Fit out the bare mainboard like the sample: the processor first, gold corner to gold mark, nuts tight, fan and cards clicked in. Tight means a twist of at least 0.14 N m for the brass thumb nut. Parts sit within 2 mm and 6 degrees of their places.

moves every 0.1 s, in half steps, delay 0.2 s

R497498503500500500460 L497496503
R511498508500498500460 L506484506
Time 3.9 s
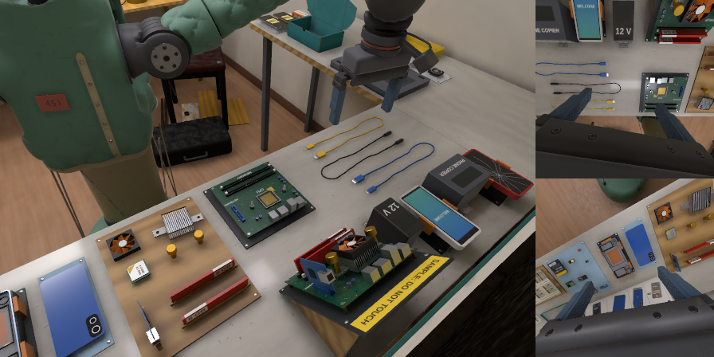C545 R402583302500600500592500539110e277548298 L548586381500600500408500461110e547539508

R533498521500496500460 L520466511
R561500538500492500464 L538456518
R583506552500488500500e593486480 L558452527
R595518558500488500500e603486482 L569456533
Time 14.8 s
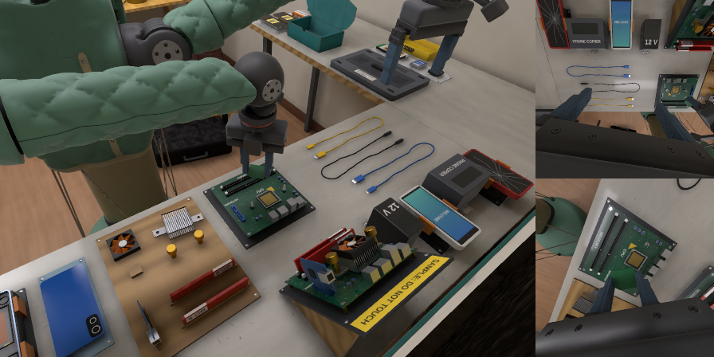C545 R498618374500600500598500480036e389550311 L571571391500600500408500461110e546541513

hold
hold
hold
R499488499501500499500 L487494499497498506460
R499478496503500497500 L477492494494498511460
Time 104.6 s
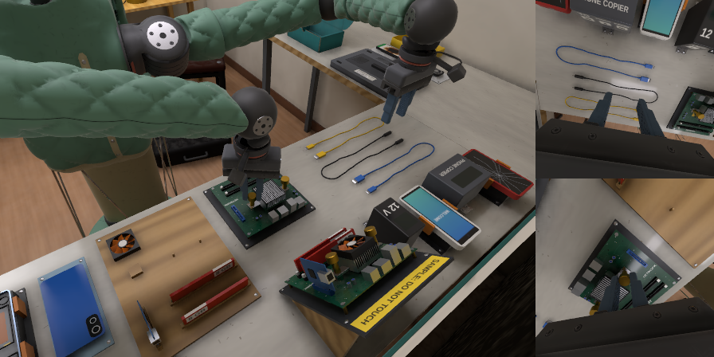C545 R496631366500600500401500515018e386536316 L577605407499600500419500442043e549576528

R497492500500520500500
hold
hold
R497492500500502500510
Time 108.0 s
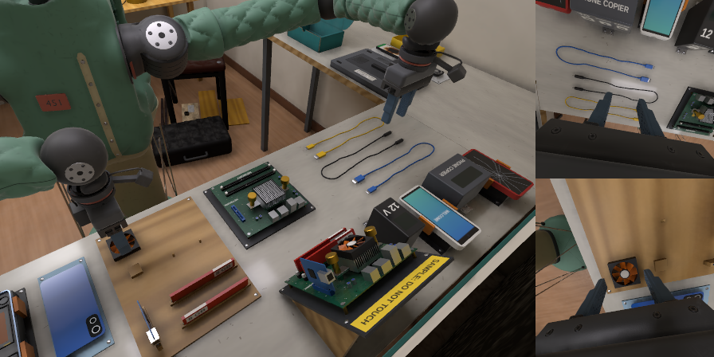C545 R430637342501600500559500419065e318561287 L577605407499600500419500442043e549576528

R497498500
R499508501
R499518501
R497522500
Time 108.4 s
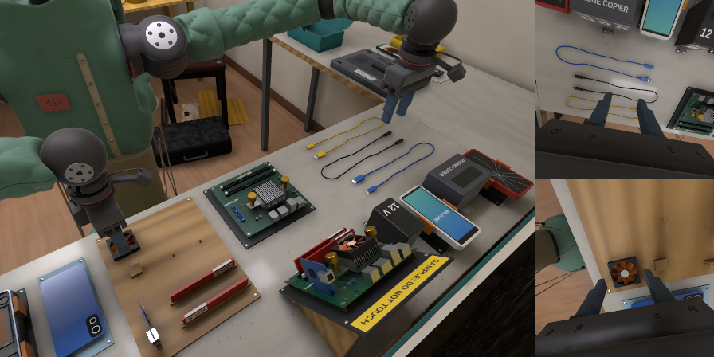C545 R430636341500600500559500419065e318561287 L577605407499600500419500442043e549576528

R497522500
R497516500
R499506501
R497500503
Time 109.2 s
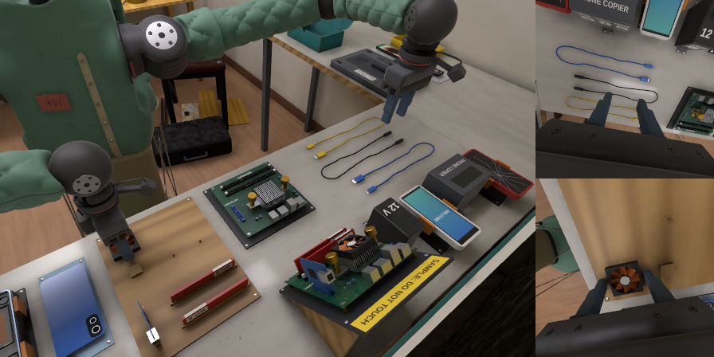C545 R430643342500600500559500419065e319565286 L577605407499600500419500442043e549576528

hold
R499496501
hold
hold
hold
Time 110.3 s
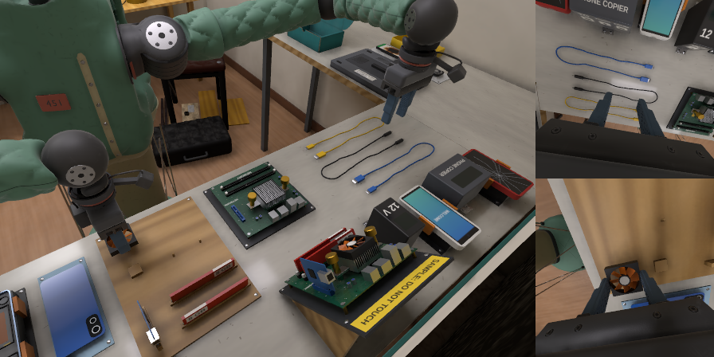C545 R431635341500600500559500419051e318560287 L577605407499600500419500442043e549576528

R598446541
R609466547e627480523
R610476548e629484530
R609484547e627494534
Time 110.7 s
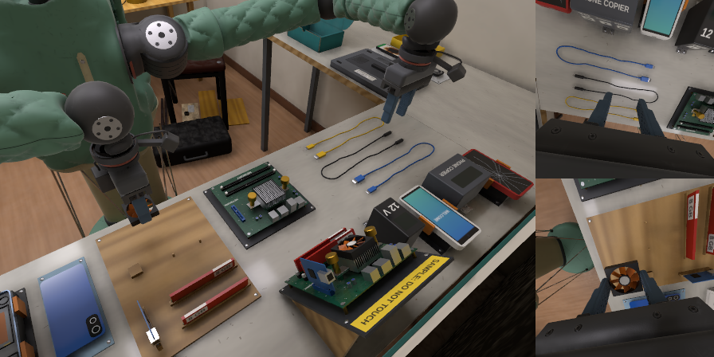C545 R446619348500600500559500419051e334551291 L577605407499600500419500441043e549576528

R607490548e622500537
R610492548
R609498547
R612506547
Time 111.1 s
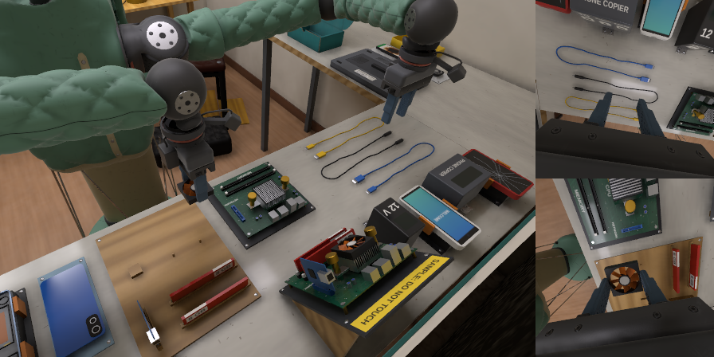C545 R471616359499600500559501419051e361547298 L577605407499600500419500442043e549576528

R606516544
R586532538
R565548528
R531550514
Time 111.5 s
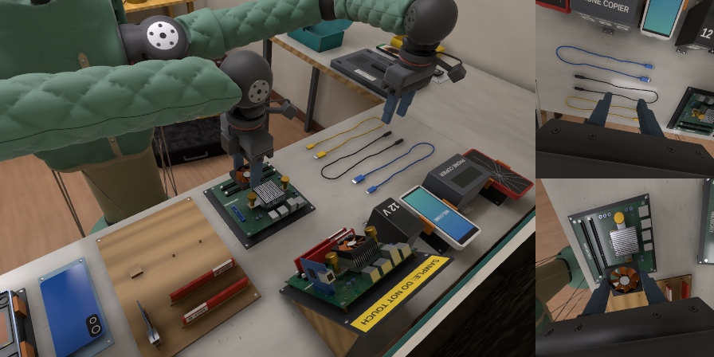C545 R496617369499600500559501419051e385550309 L577605407499600500419500442043e550576528

R507546504
R497526500
R497510500
R497502500
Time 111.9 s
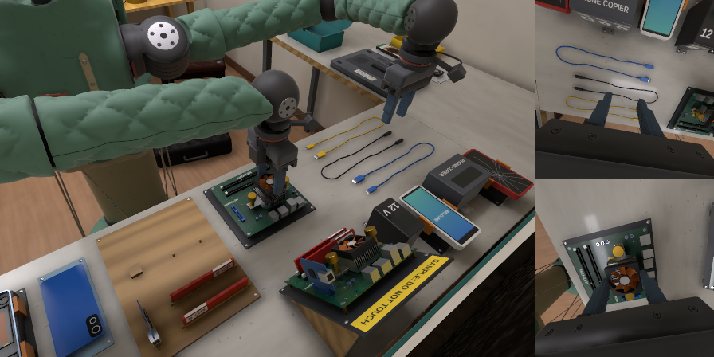C545 R505628373500600500559500419051e394556313 L577605407499600500419500442043e550576528

hold
hold
hold
R497500500
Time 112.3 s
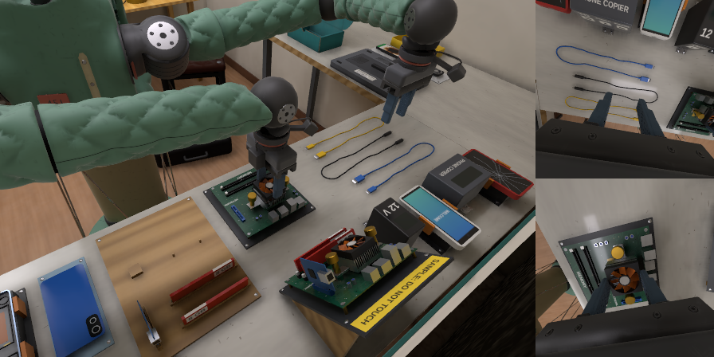C545 R505630373500600500559500419051e395557313 L577605407499600500419500442043e549576528

R497504500
R496506501
R496506501
R497508500
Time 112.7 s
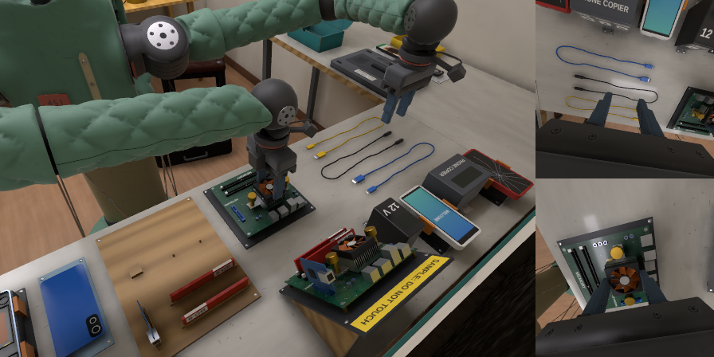C545 R505631373500600500559500419051e395558312 L577605407499600500419500442043e550576528

R497514500
R499524501
R499534501e517520506
R497536500
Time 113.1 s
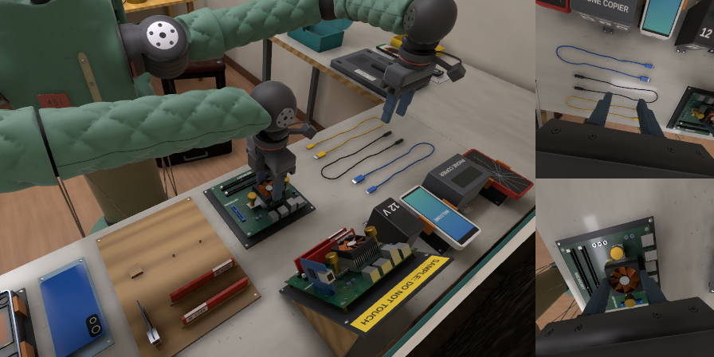C545 R505632373501600500559500419051e395558312 L577604407500600500419500442043e550576528

hold
hold
hold
R499522501
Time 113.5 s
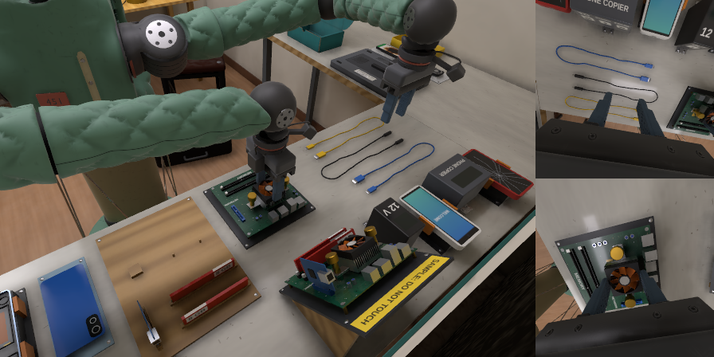C545 R505632373501600500559500419051e395558313 L577605408500600500419500442043e550576528

R499512501
R499502501
R497496500
R497494500
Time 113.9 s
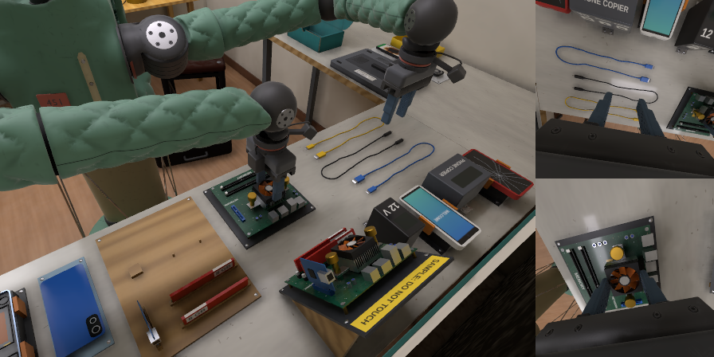C545 R505632373500600500559500419051e395558313 L577605407499600500419500442043e550576527

hold
hold
hold
R499494501500500500510
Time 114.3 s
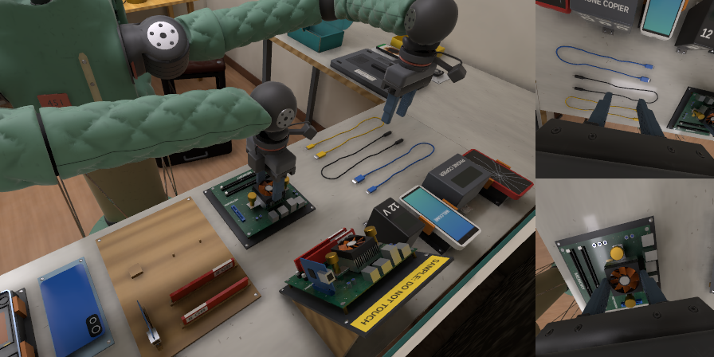C545 R505632373500600500559500419051e395558312 L577605407499600500419500442043e550576528

hold
hold
hold
hold
hold
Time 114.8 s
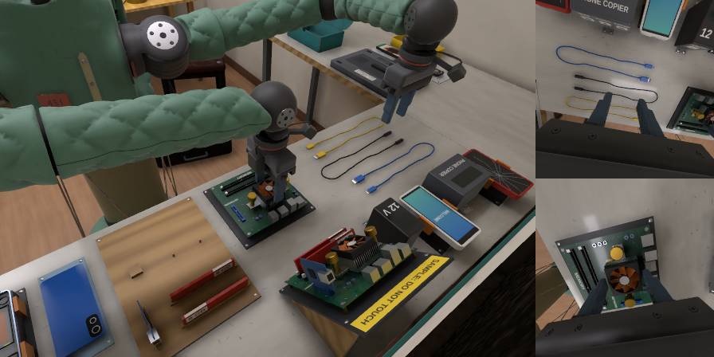C545 R505632373500600500559500419061e395557313 L577605407499600500419500442043e550576528

R497480500
R493464493
R475470463
R453484431500500500462
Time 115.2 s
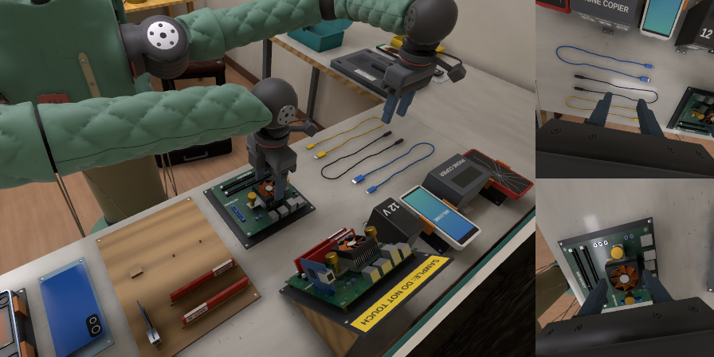C545 R505629372500600500559500419061e395557313 L577605407499600500419500442043e550576528

R439492405
R435496395
R435498393
R434500394e424510463
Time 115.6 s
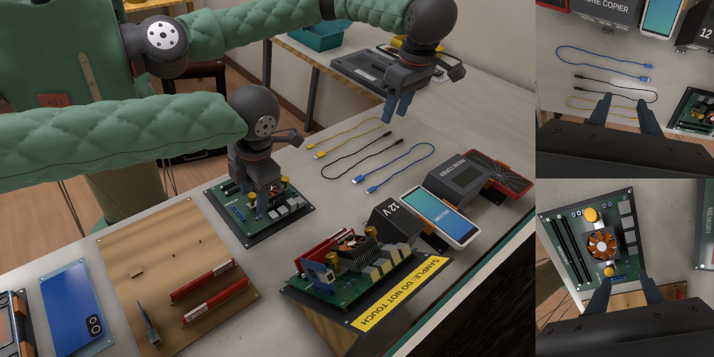C545 R494626353501600501559500419027e378556303 L577605407499600500419500442043e550576528

R434504394
R436508397
R448518419
R463524443
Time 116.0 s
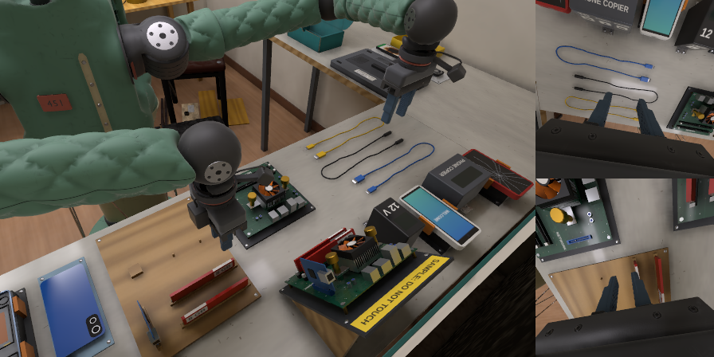C545 R482627332501600501559500419023e363557296 L577605407499600500419500441043e549576528

R482522473
R493516493
R499506501
hold
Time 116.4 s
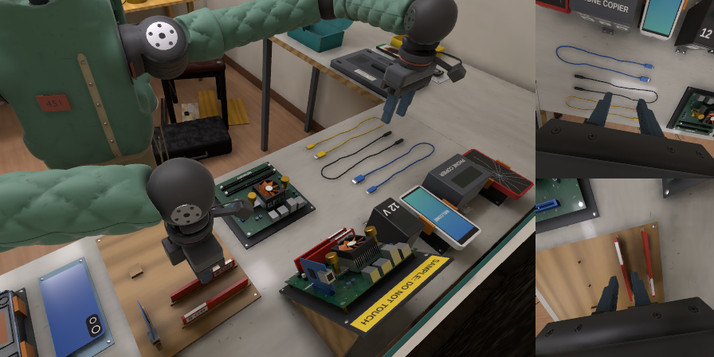C545 R475632321500600501559500419023e353561292 L577605407499600500419500441043e549576528

hold
R496510501
R497524503
R499528501
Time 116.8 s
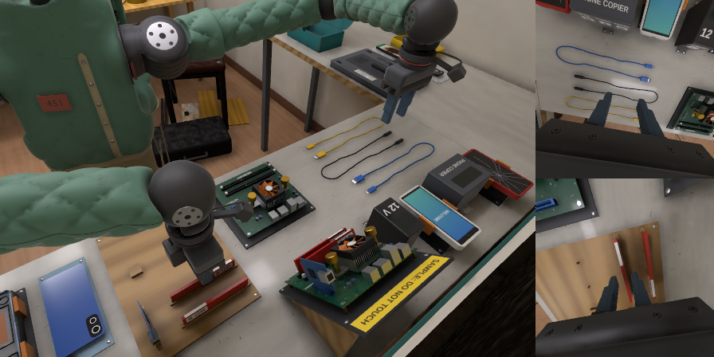C545 R475633321500600500559500419023e353562291 L577605407499600500419500442043e549576528

R497524500
R496516501
R497508503
R499502501
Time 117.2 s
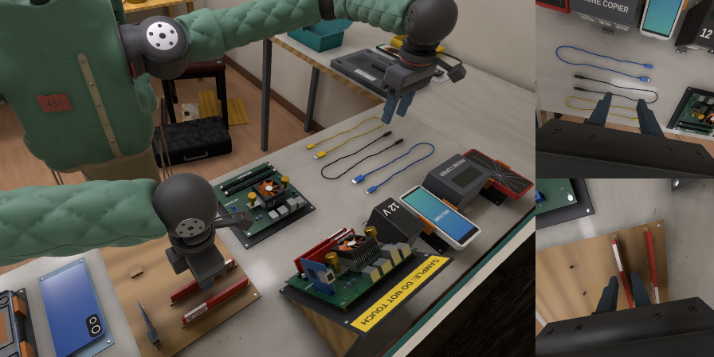C545 R475640321500600500559500419023e353565291 L577605407499600500419500442043e549576528

hold
R497496500500500500476
hold
hold
hold
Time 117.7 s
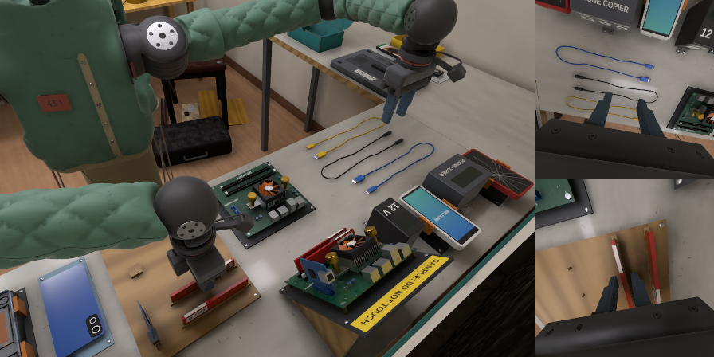C545 R475640321500600500559500419023e353566291 L577605407499600500419500442043e549576528

hold
hold
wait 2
R499476501
R500452506e510478507
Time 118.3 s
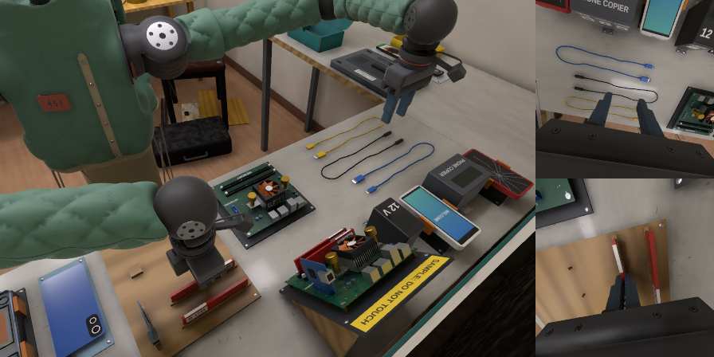C545 R475640321500600501559500419004e353566291 L577605407499600500419500442043e549576528

R506434528e520464514
R514426557
R524438586
R531458607
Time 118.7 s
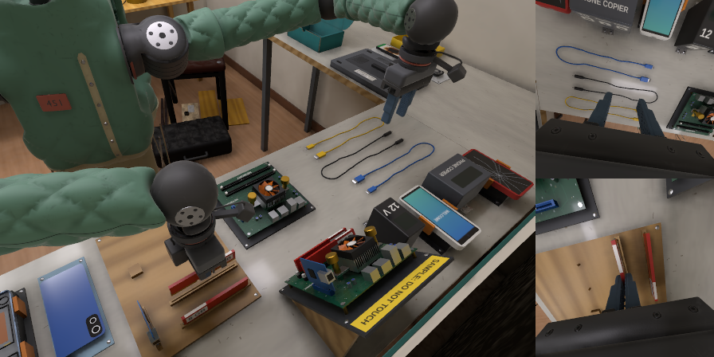C545 R476632324500600500559500419004e354560292 L577605407499600500419500442043e549576528

R535478617
R535486617
R534492619
R533498617e585494542
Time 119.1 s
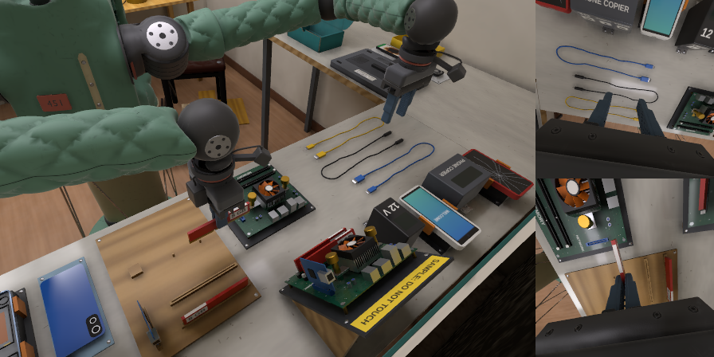C545 R483623346500600500559500419004e366553298 L577605407499600500419500442043e549576528

R533508617e588496548
R533518615
R524532586
R514540554
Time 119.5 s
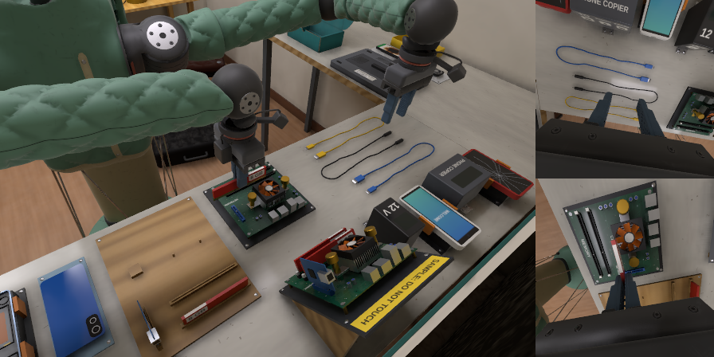C545 R492624375500600500559500419004e387550310 L577605407499600500419500442043e550576528

R504530524
R497516506
R497506500
R497502500
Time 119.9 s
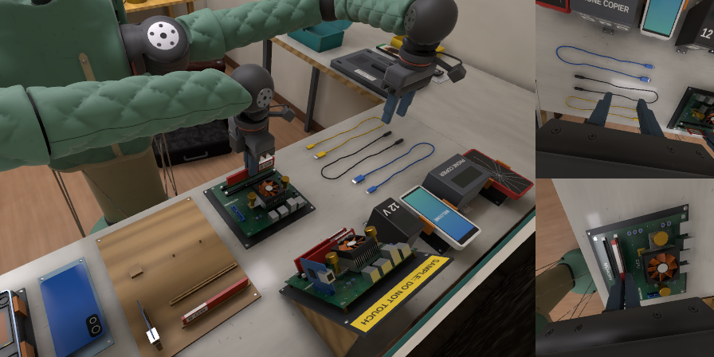C545 R495631385500600500559500419004e393553313 L577605407499600500419500442043e550576527

R499500501
hold
R497498500
hold
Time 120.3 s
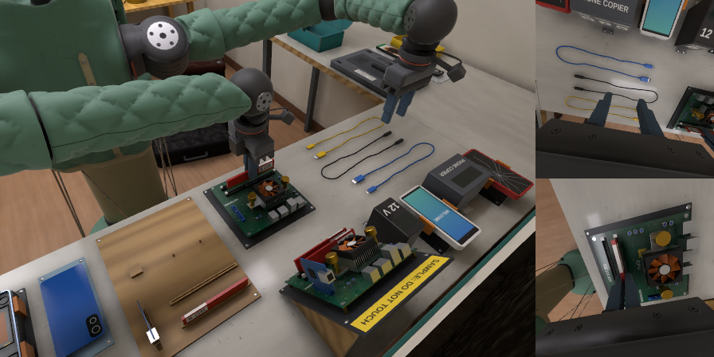C545 R495632385500600500559500419004e393554313 L577605407499600500419500442043e550576528

hold
hold
R497500503
R497504503
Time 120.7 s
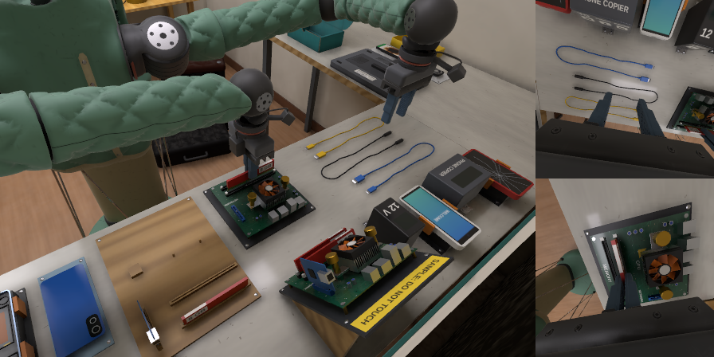C545 R495632385500600500559500419004e393554312 L577605407499600500419500442043e550576528

R497506500
R497506500
R497508500
R496512501
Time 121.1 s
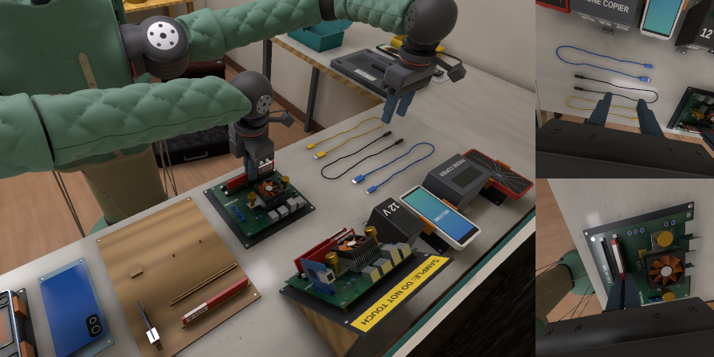C545 R495634385500600500559500419004e393555312 L577605407499600500419500442043e550576528

R497518503
R497524503
R497532500
R497534500
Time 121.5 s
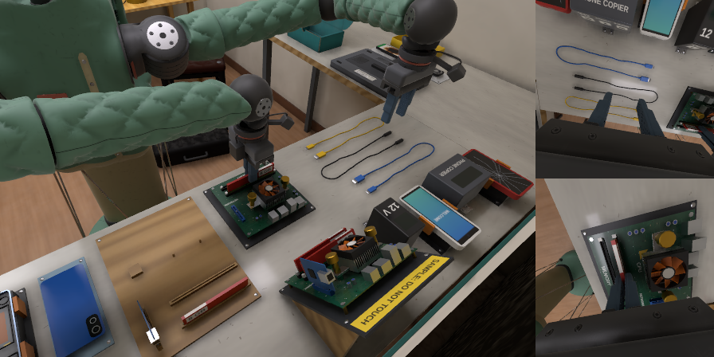C545 R495636385500600500559500419004e394556312 L577605407500600500419500442043e550576528

R497538500
hold
hold
hold
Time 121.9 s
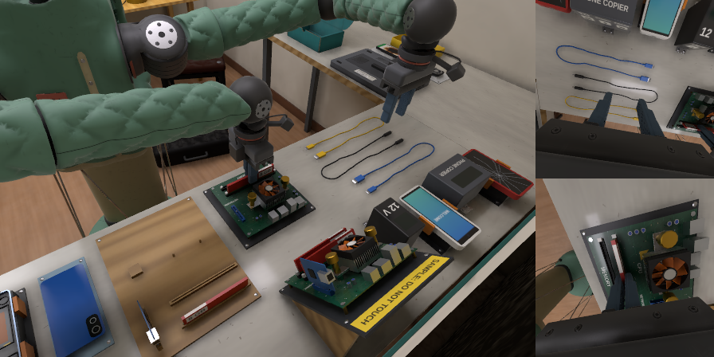C545 R495636385501600500559500419004e394556312 L577605408500600500419500442043e550576528

R497524500
R497512500
R497502500
R497496500
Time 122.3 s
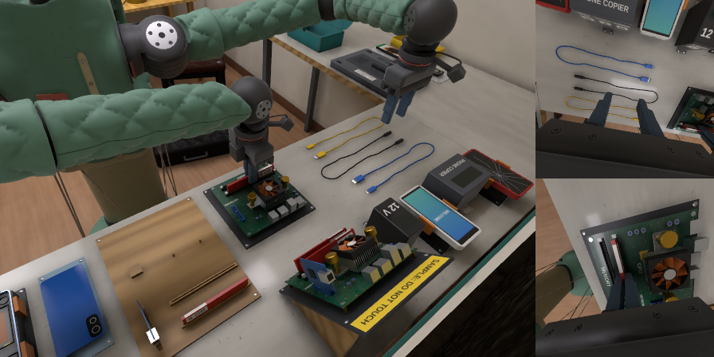C545 R495636385500600501559500419004e394557312 L577605407499600500419500442043e550577527

R497494500
hold
hold
hold
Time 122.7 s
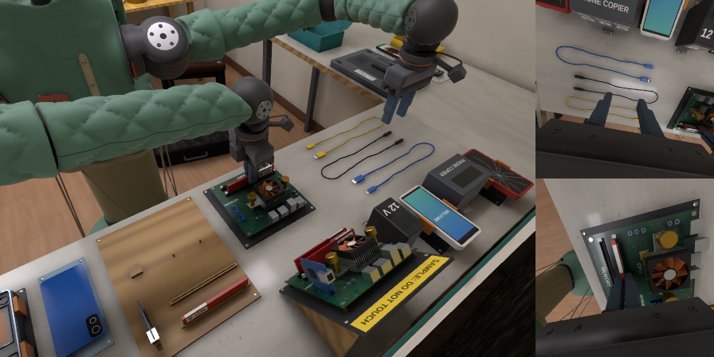C545 R495636385500600501559501419004e394557312 L577605407499600500419500442043e550577528

R497494500499500499510
hold
hold
R497496503
hold
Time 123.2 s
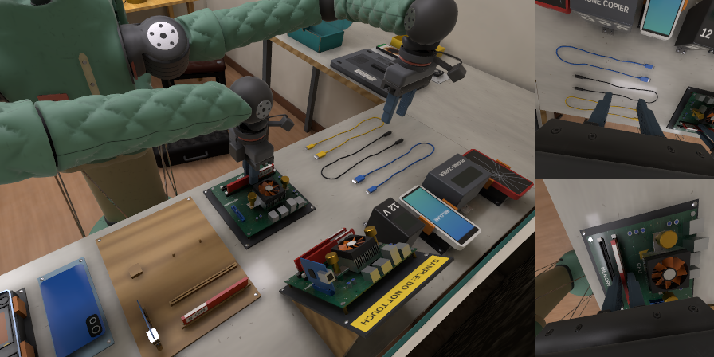C545 R495636385500600500559500419014e393556312 L577605407499600500419500442043e550576528

hold
hold
R497458500
R496426496500506500500
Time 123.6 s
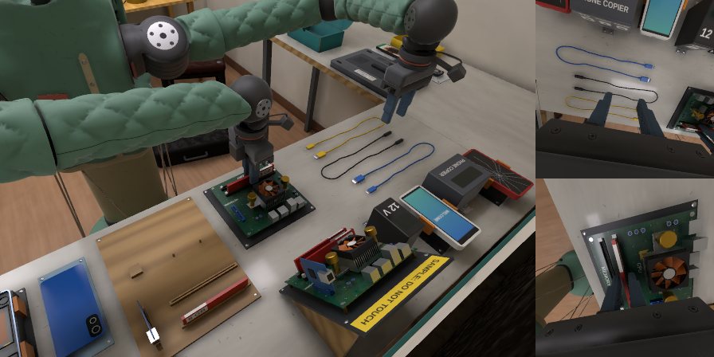C545 R495636385500600500559500419014e394556312 L577605407499600500419500442043e550576528

R490442470500540500500
R487476442500574500510e473472493
R484492425500590500500e467474490
R484496425500590500500e470478490
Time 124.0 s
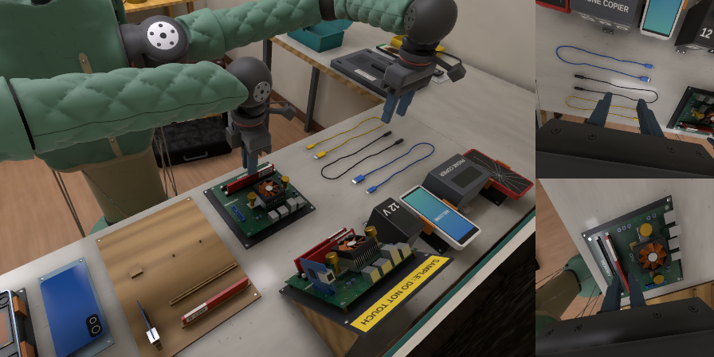C545 R494625381500600500541500409014e390550312 L577605407499600500419500442043e550576528

R484496425500592500500e472480492
R486496426500594500500e475480494
R484496428500594500500e475478497
R484496428500590500500
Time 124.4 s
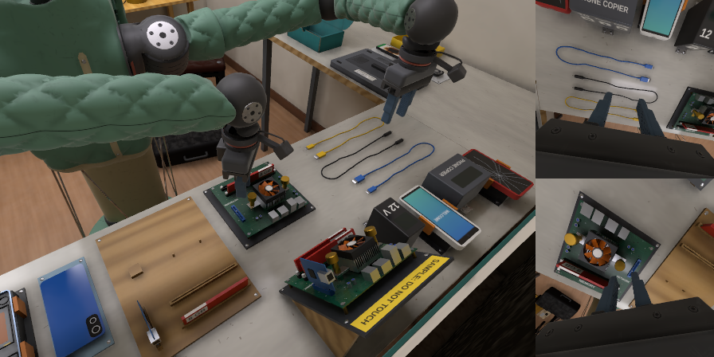C545 R491625364500600500473500404024e381543309 L577605407499600500419500442043e550576528

R484498428500590500500
R484498425499592501500
R484496428499590501500
R486498429499590499500
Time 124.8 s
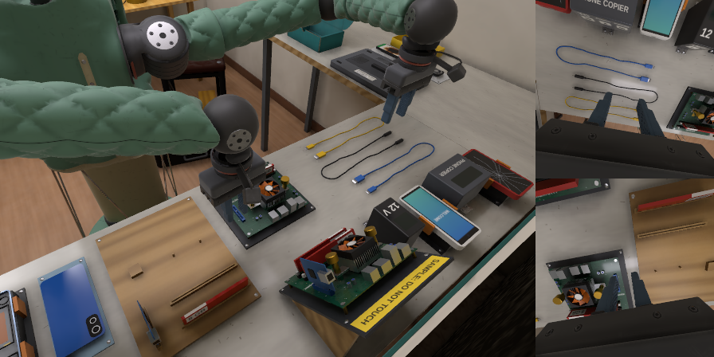C545 R488625347500600500417500445024e373537308 L577605407499600500419500442043e549576528

R484498428499592499500
R482498428500592500500
R484498428500590500500e499482510
R486502429499588501500
